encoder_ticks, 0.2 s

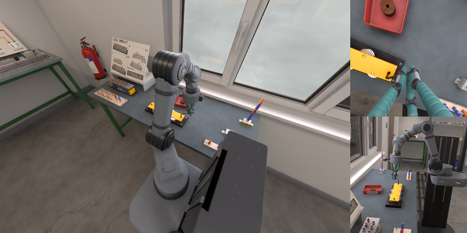R joints 41 49 12 117 -18 54 100, 173 -425 75, -4 -8 -100, -37 -93 9, 9. Torso joints 629. Base. Head -59 49. Camera -16 98 670, 34 -56 -76, -86 -51 0
2510,2601,2186,3379,1849,2665,3186,9,629,0,0,2048,1376,2605

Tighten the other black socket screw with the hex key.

2515,2604,2184,3385,1834,2678,3181,0,629,0,0,2048,1376,2605
